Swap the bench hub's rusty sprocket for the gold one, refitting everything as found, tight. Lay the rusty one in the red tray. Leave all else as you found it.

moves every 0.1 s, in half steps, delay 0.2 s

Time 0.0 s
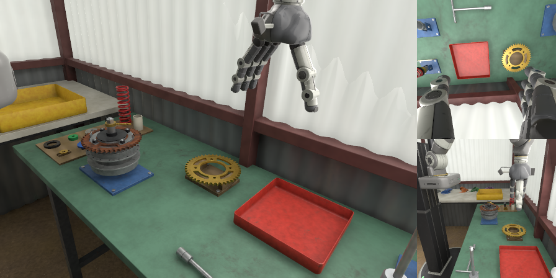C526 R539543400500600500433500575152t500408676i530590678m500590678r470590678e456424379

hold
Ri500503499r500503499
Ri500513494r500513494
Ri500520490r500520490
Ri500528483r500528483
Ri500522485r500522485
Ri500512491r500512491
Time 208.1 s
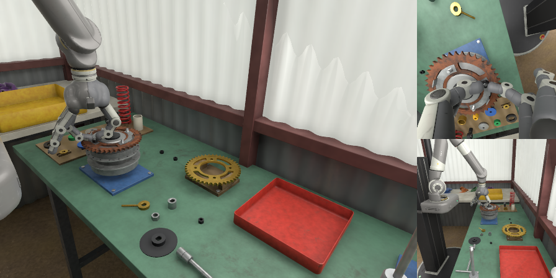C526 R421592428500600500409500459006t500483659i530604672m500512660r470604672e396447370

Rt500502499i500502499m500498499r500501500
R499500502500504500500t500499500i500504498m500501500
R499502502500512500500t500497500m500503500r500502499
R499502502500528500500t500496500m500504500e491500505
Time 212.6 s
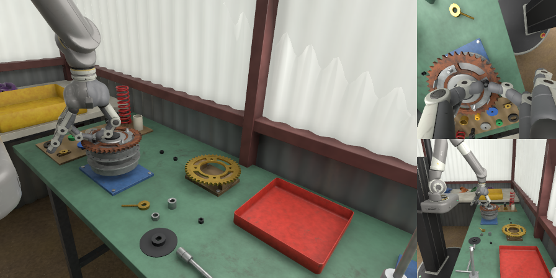C526 R421592428500600500407500463008t500482659i530608671m500513660r470597675e395446370

R499500502500596500500i500511492r500516490
R499500502500598500500i500507495r500516489
R502500501500600500500i500509493r500512492
R502500501500600500500i500507494r500509493
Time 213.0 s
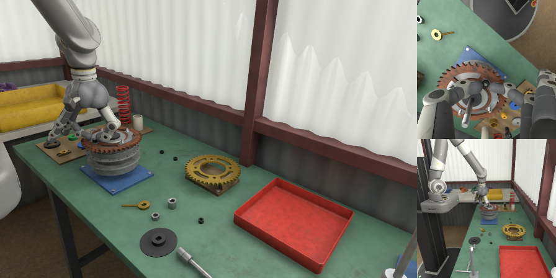C526 R421592428500600500402500520013t500480658i530614666m500517660r470609668e394447371

R502500501500600500500i500505496r500506495
R500500500500600500500i500504496
R500500500500602500500r500505496e484502502
R502500501501602498500i500502498
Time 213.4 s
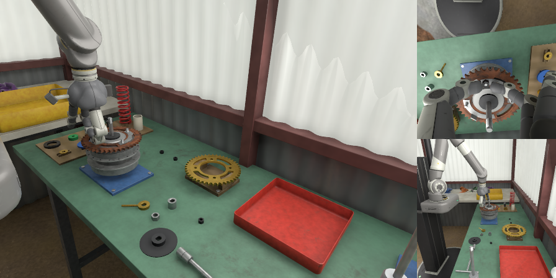C526 R421592428500600500444500583014t500480658i530622659m500517660r470620661e393447372

R502500501501582498500
R501500498500540500500
R500500500
hold
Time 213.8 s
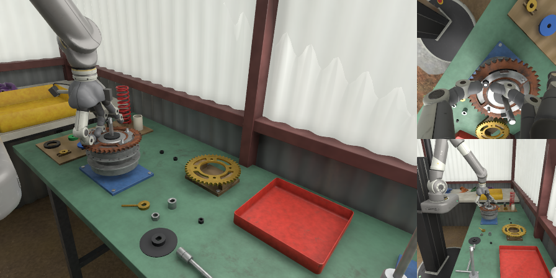C526 R421592428500600500508500600014t500480658i530624657m500517660r470624658e390447373

hold
Rt500506500m500495500
R500500500500498500500
R498500499500492500500m500495500
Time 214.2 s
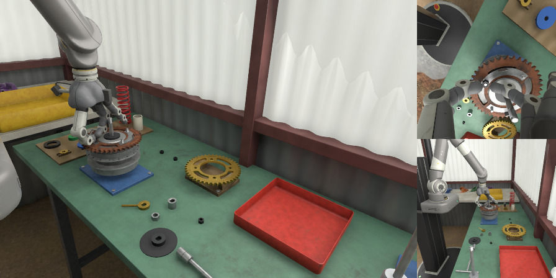C526 R421592428500600500518500598013t500480658i530625657m500517660r470625657e390447373

R500500500500480500500t500499499m500494499
R499500502500446500500t500502498i500499501m500496498r500499501
R499500502500412500500t500503497i500495504m500495497r500496503
R498500499500400500500t500505497i500493506m500495497r500495504
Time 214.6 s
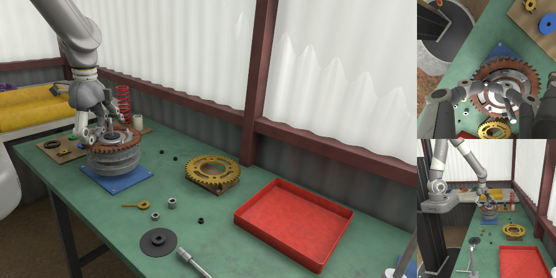C526 R421592428500600500505500600006t500483659i530625657m500513661r470625657e390447373

R498500499500398500500i500492506m500494496r500494505
R498500499500398500500t500506497i500492506m500493496r500492506
R499500497499400502500i500492506m500492496r500492506
R499500497499402502500t500507496i500493505r500492506
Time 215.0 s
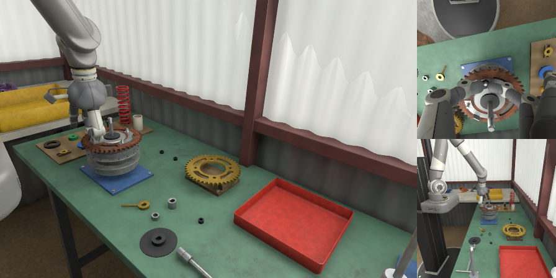C526 R421592428500600500434500575006t500483659i530617663m500512660r470619661e393447372

R499500497500404500500i500493504m500491495r500492505
R499500497500404500500t500508496i500494503m500490494r500493504e502498501
R501500498500402500500i500495503m500489494r500494503
R501500498500414500500t500509495i500496503m500488493r500495503
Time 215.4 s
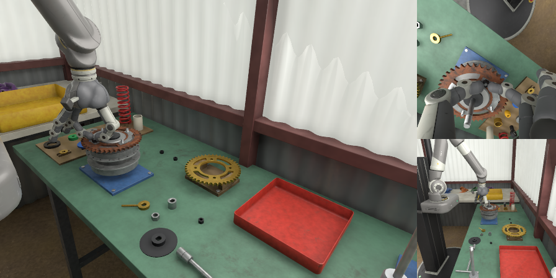C526 R421592428500600500400500509006t500483659i530608669m500512660r470609669e395447370

R500500500500452500500i500495503m500487493r500495503
Ri500495503m500486492r500495503
Rt500510494i500495502r500495503
Ri500495502m500485491r500495502
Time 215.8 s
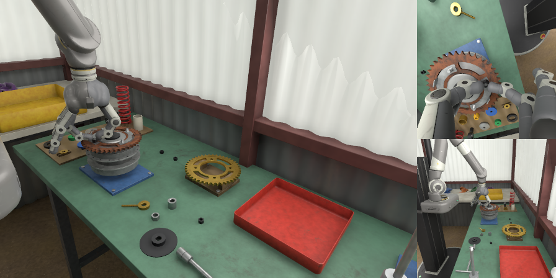C526 R421592428500600500408500460006t500483659i530602673m500513661r470603672e396446370

Rt500507496i500498501m500490494r500498501
Rt500502499i500502499m500497499r500502499
R498500499500504500500t500499500i500503499m500501500r500504498
R498500499500510500500t500497500m500503500
R500500500500526500500t500496500m500504500
